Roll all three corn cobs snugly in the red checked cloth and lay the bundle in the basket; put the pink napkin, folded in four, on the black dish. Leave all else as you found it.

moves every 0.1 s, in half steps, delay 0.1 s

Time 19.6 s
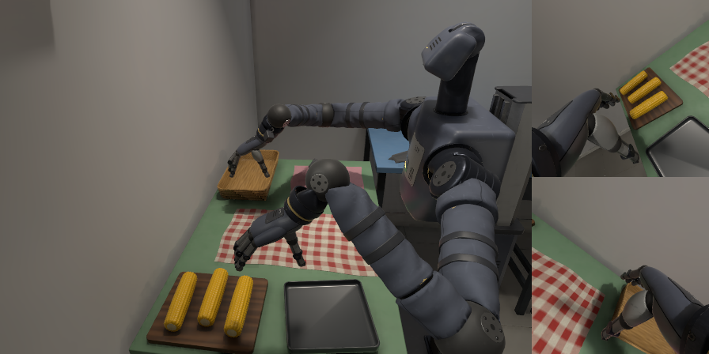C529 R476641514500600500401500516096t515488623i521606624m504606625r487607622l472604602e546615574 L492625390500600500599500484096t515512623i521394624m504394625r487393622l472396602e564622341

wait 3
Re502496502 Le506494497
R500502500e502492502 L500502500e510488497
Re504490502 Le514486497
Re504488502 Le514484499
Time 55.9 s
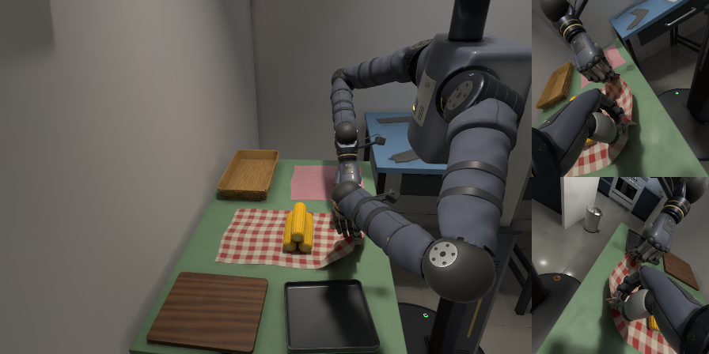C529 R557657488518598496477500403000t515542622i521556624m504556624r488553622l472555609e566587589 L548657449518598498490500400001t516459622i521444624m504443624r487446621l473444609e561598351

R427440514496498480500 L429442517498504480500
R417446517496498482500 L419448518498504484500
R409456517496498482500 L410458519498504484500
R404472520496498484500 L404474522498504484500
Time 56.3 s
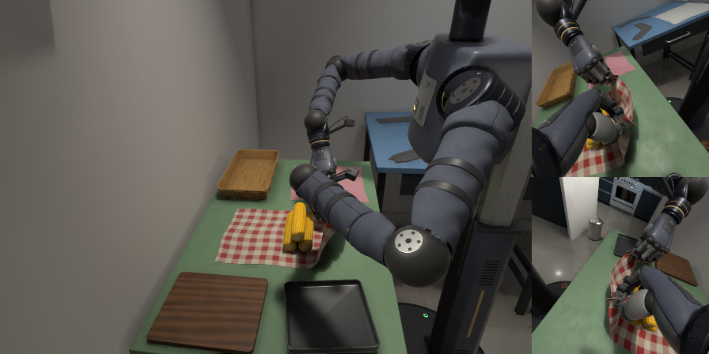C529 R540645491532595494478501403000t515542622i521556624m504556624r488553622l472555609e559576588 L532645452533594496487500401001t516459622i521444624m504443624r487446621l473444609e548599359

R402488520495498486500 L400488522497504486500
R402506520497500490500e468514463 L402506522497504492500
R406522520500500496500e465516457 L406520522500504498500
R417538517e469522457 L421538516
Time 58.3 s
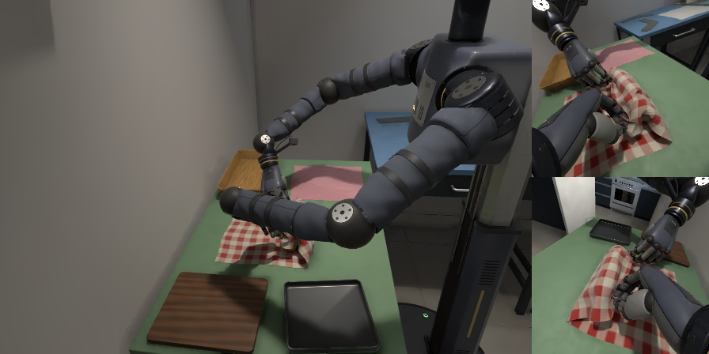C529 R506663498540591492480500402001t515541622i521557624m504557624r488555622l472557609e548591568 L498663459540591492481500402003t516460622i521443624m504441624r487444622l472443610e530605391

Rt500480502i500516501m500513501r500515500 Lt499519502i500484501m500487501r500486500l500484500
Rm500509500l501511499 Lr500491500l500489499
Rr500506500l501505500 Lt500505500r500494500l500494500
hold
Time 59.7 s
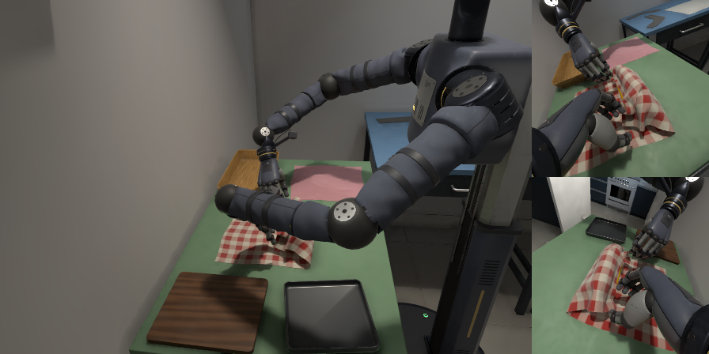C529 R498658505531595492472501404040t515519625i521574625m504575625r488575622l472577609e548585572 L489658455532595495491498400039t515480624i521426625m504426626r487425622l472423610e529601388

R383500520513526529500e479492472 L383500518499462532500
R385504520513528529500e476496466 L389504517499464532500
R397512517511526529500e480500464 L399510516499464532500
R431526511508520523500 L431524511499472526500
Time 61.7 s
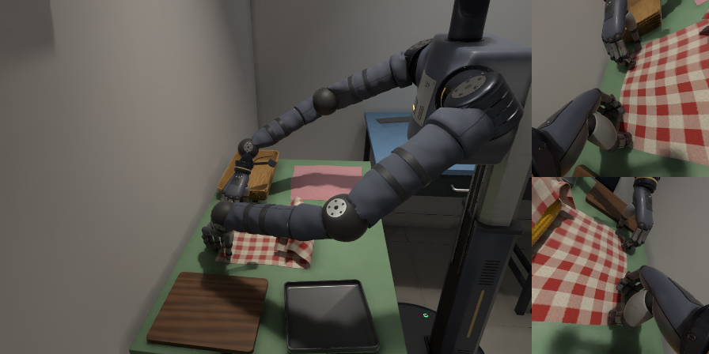C529 R466676509499600500452499412041t515518625i521574625m504574625r488575622l472577609e543595554 L457676461499600501541501409039t515481624i521426625m504426625r487425622l472423610e529606398

R501508494
Lt501500500
Ri500501500 Lm500499500
Rt502502500
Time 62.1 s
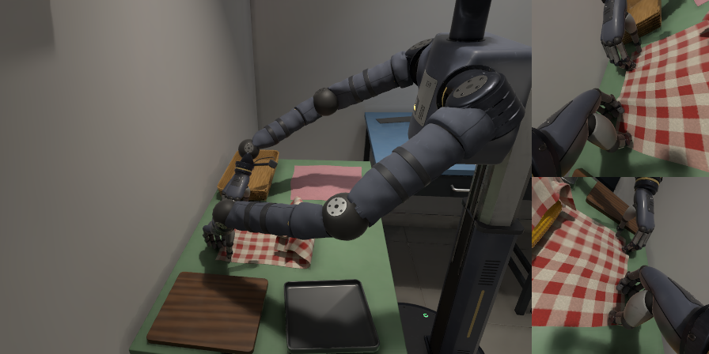C529 R466676508499600500452500412041t514518624i521573625m504574625r488575622l472577609e543596553 L457676463499600501542501409040t514481624i521426625m504426625r487425622l472423610e529607399

hold
Rt502503500 Lt502499501i500499500
Ri500502500
Lm499499500
Lt502499500
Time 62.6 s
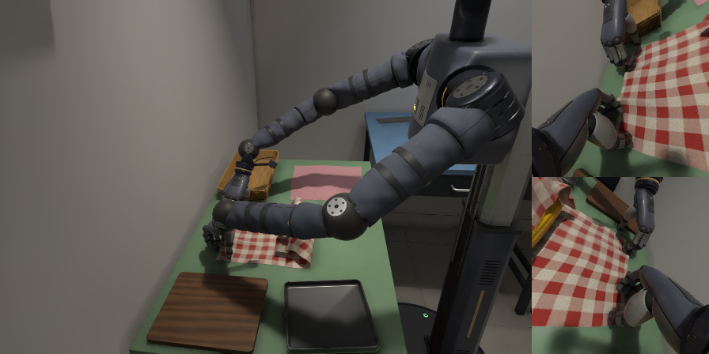C529 R466676508499600500452500412041t514519624i521574625m504574625r488575622l472577609e543596553 L457676463499600501542501409040t514481625i521425625m504426625r487425622l472423610e529607399

R502508498t501506500i500496500m500496500r500495500l500495500 L500506502t501493500i500505500m500505500r500506500l500503500
R501506494 L500506504
R501506492i500495500m500496500r500495500l500495500 L503506508i500505500r500506500l500503500
R501506490t501505500i500495500m500496500r500494500l500495500 L503506508t500494499i500505500m500505500r500506500l500504500
R503506490t500505500i500496500m500496500l500495500 L503506510t500494499i500505500m500505500r500506500
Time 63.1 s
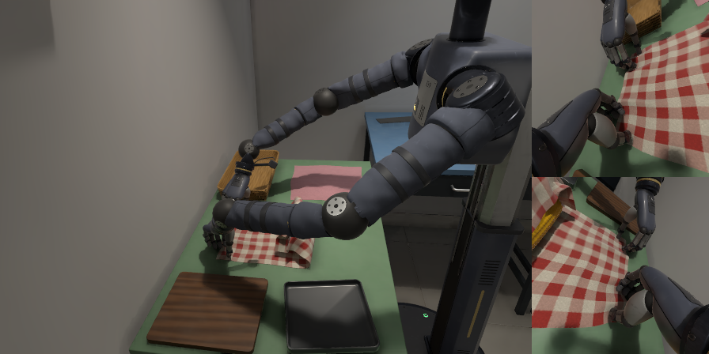C529 R466676507499600500452500412033t515523625i521571625m504571625r488570622l472572609e543595553 L457676463499600500542501409031t515476625i521430625m504430625r487431622l472426610e529607399

R503506492i500496500m500496500r500494500l500495500 L503506510t501494500i500505500m500505500r500506500l501504500
R501506492t501505500i500496500m500496500r500494500l500494500 L503506508i500505500m500505500r500506500l501505500
R501506492t501506500i500496500m500496500r500494500l500494500 L503506508t501496500i500505500m500505500r500506500l500506500
R503508492t501506500i500496500m500496500r500494500l501494500 L503506508t501495500i500505500m500505500r500506500l500505499
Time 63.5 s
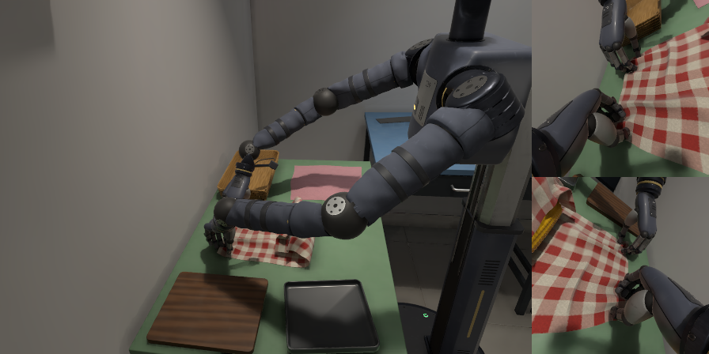C529 R466676505499600500452500412024t514526625i521565625m504566625r488563622l472565609e543595553 L458676465499600501542501409019t514471625i521436625m504436625r487438622l473431610e529607400

R503508492t501506500i500495500m500496500r500494500l501494500 L501506508t501494500i500505500m500505500r500506500l500506499
R501508494t501506500i500495500m500496500r500494500l500494500 L501506506i500505500m500505500r500506500l500506500
Rt501506500i500495500m500496500r500494500l500495500 L500506502502500500500t500494500i500505500m500505500r500506500
R502506498498500500500t501506500i500495500m500496500r500494500l500494500 Lt500494500i500506500m500505500r500506500l500505500
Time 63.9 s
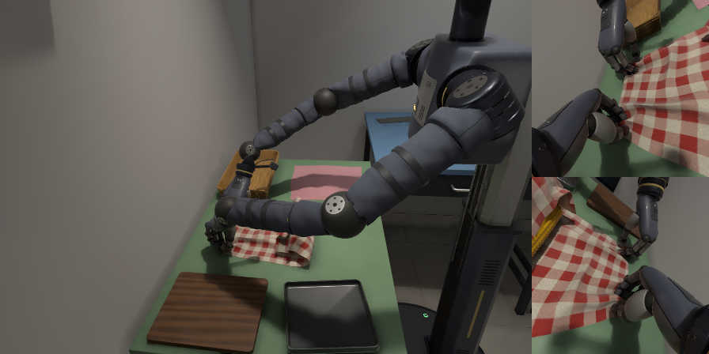C529 R467676504499600500452500412013t514532625i521560625m504561625r488555622l473558609e543595552 L458676467499600501542501409008t515466625i521443626m504442625r487446622l472438609e529607401

R502506500t501506500i500495500m500496500r500494499l500494500 L500504498t500494500i500506500m500505500r500506499l500506500
Rt501506500i500495500m500496500r500495499l500494500 Lt500493499i500506499m500505500l500506500
Rt501506500i500495500m500496500 Lt501492499i500507498m500506500l500505500
R500506500t501507499i500494499m500495500 Lt501496499m500506499l500506500
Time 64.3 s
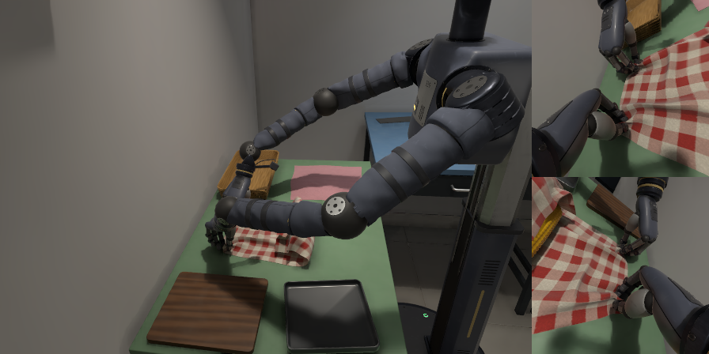C529 R467676504499600500452499412002t514538625i521554626m504556625r488548621l472551610e543596553 L458676467499600502542502409000t514462625i521447626m504447626r487453621l472445609e529607400

Rt501502499i500493498m500495500 Lt501492497m500502498
Rm500495500 Lt502486495i499508497m501503497
R500506500m500494499 Lt502484495i499508497
R500500500t501508498i499497499m500499499e498492504 L500498498
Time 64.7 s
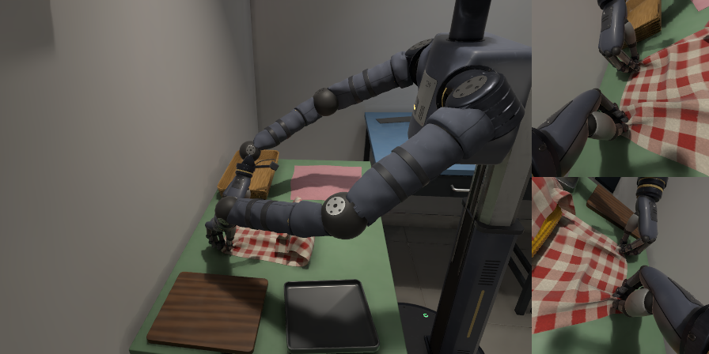C529 R467676504499600499452499412000t514538625i522552626m504551626r488547621l472549610e543596553 L458676467499600502542502409000t514462625i521449626m504449625r487453621l472451609e529607400

R502488502t501513496i499495498m500499498e497486512 L500486498
R504474504t502515495i499494497e500480524 L504470498
R510460503e502472534 L510458495e497482466
R514456503i499493498e504468536 L513456493i499509497e498482464
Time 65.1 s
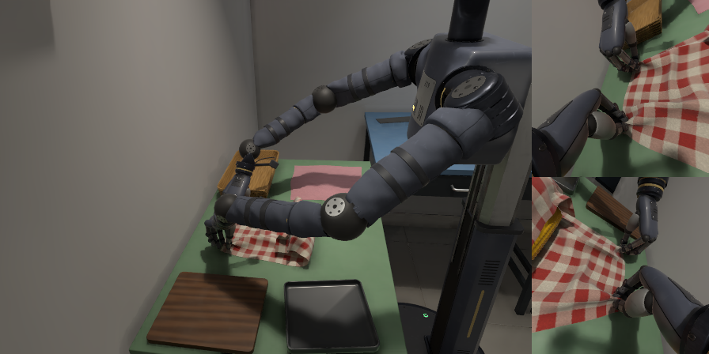C529 R467673504499600499452499412000t514539625i521552626m504551625r488547621l472549610e543593556 L458673466499600501542502409000t515461625i522449626m504449626r487453621l472451609e529606398

R514462501t502513496 L511462493e499486472
R508474501 L508476495
L502490496
R500498500
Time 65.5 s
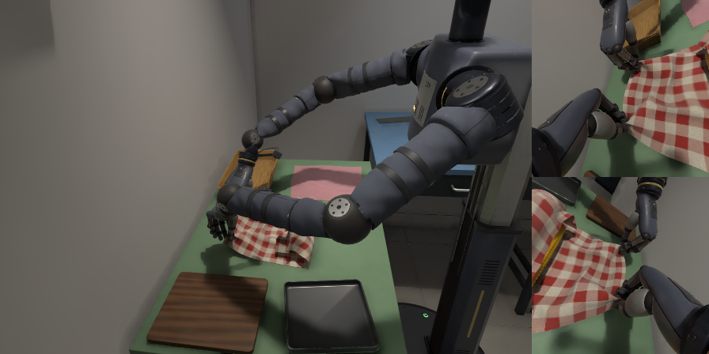C529 R470665504499600499452499412000t514540625i521552626m504552625r488547621l472549610e543587562 L461665465499600501542502409000t515461625i522449626m504448626r487453621l472451609e529603391

L500500500
hold
hold
hold
hold
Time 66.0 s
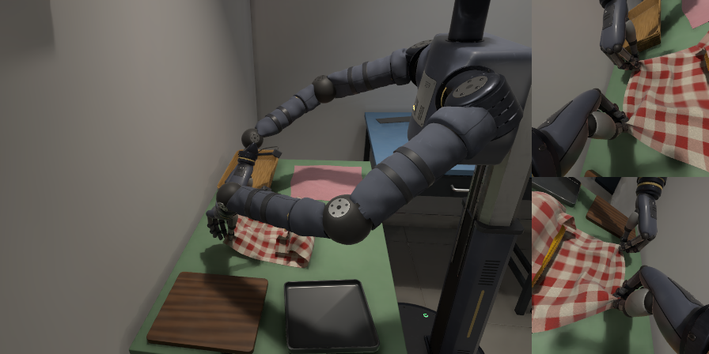C529 R470665504499600499452499412000t514540625i521552626m504552625r488547621l472549610e543587562 L461665465499600502542502409000t515461625i522449626m504448626r487453621l472451609e529603391

R516480496505498510500 L520482498495506511500
R533460493512494521500 L542462494490514523500
R547450491515492527500 L555452490489516527500
R555450488515492527500 L559452490489516529500
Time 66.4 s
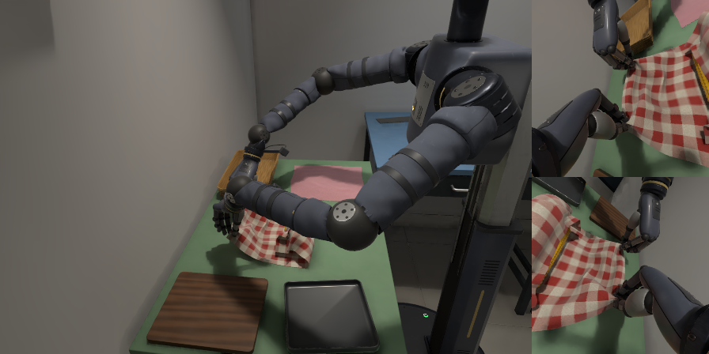C529 R474660504489599505455499411000t514540625i521552626m504552625r488547621l472549610e544581568 L466660464488599497535501406000t515461625i522449626m504448626r487453621l472451609e530602385

R561448486513492525500 L563450487489518527500
R571446485510490523500i499492497 L569450487493520525500
R581450484510490523500 L579454484495520525500
R588456481511490525500 L587458481495522527500
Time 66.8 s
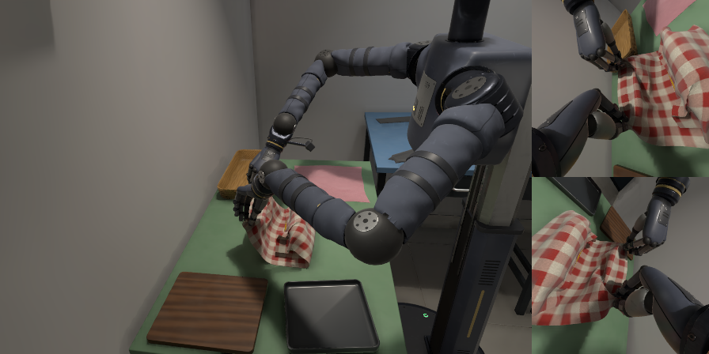C529 R490647500467593513462500407000t514540625i521553626m504552625r488547621l472549610e550569580 L482647461464593494520501402000t515461625i522449626m504448626r487453621l472451609e538598369

R594470480511490525500 L592470480495522527500
R596486480511490525500 L596486480497522526500
R596504478508490523500e534550519 L596504478498520522500
R596518478506492519500e529556505 L592520478498516518500
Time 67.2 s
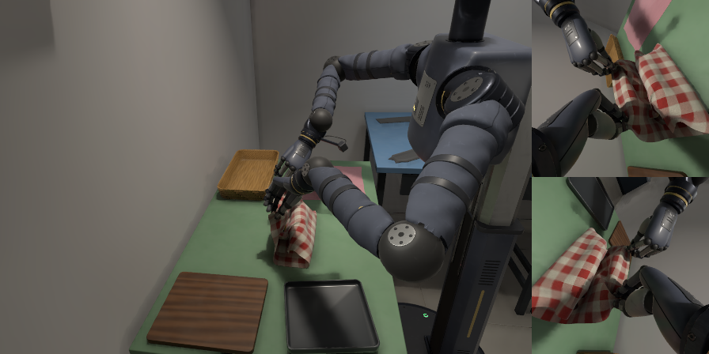C529 R508642497450585516469500405000t514540625i521553626m504552625r488547621l472549610e557576586 L500643457447585498505501400000t515461625i522449626m504448626r487453621l472451609e546597360

R588536481506492519500e530566499 L585536481500516518500
R575548486508492521500 L573546484500518522500
R553556488506492521500 L551552489500518524500
R533558493506492521500 L529554491502518522500
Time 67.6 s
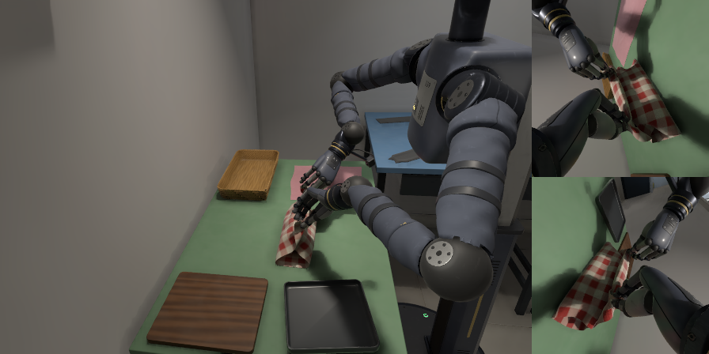C529 R525650493437576517474500403000t514540625i521553626m504552625r488547621l472549610e564590586 L517650454435575505492500400000t515461625i522449626m504448626r487453621l472451609e560598351

R516556498506492521500 L514550495504516522500
R504548500504492520500 L504542496504516520500
R500530500503494512500 L502526498501510512500
hold
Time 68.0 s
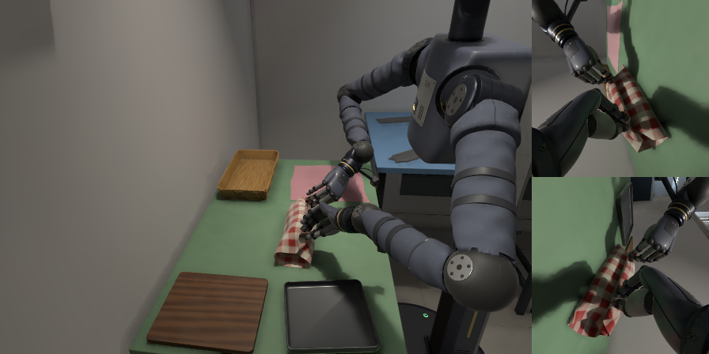C529 R528661493425565515480500402000t514540625i521553626m504552625r488547621l472549610e572602585 L519660453425564516480500402000t515461625i522449626m504448626r487453621l472451609e569603349

hold
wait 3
Rt502508497i500496498m500500499r499504501l499504501 Lt501489496i499506498m500502499r500497501l500498500
Rt501491500i501512501m500513501r499516503l496517503 Lt501501499i499494501m499492500r500492501l498489501
Rt501471501i500530500m500530501r499531502l499529502 Lt500515500i499483501m500483501r498477501l499477501
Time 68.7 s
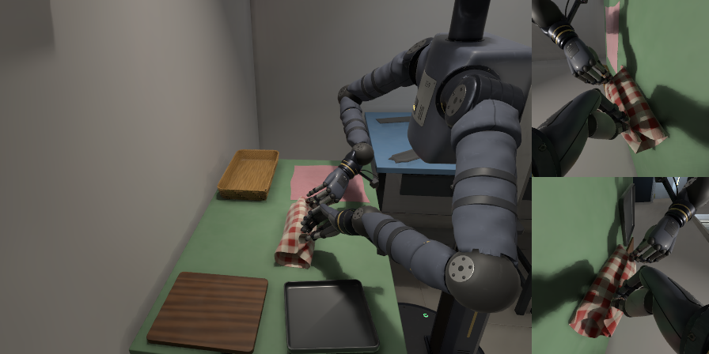C529 R528661493425565515480500402000t514541625i521553626m504553625r487548621l472549610e572602585 L519660453425564516480500402000t515461625i522449626m504448626r487453621l472451609e570603349

Rt501465501i500530500m500532500r499534500l501531500 Lt501520500i499482500m500478501r499476500l501476500
Rt500472499i499520499r501522499l502523497 Lt500518499i500481498m500485499r501482500l502484499
Ri500512499m500511499r502510499l501515497 Lt500509499i500489498m500492499r502491499l502493499
Rt500495499i500506499r501507499l502508498
